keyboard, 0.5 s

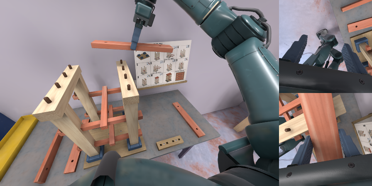R -24 97 418, -31 95 -3, -5 1 100, 52. L -459 283 -30, 0 100 0, 36 0 93, 71. Base. Head -15 41. Camera 637, 0 65 76, 100 0 0

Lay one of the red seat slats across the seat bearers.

R> x10 B 0 74 -0.1
